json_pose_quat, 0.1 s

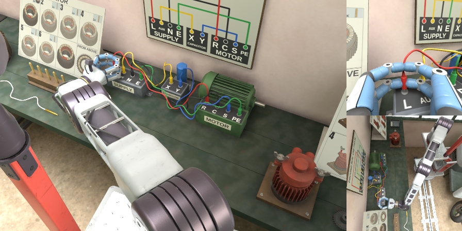R 841 520 101, 96 -27 0, -27 -96 -1, 0, tips 19 -6 130, 18 5 130, -18 10 129, -18 -11 129. Base. Camera -11 -83 965, 59 26 -76, 37 -93 -2
{"arm": {"position": [0.841, 0.520, 0.101], "rotation": [0.091, 0.702, -0.098, 0.700], "gripper": 0.000, "thumb": [0.019, -0.006, 0.130], "index": [0.018, 0.005, 0.130], "middle": [-0.018, 0.010, 0.129], "ring": [-0.018, -0.011, 0.129]}, "base": [0.000, 0.000, 0.000]}

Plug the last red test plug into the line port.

{"arm": {"position": [0.840, 0.520, 0.089], "rotation": [0.091, 0.702, -0.097, 0.699], "thumb": [0.019, 0.010, 0.118], "index": [0.018, -0.020, 0.109], "middle": [-0.018, -0.014, 0.111], "ring": [-0.018, 0.013, 0.111]}}
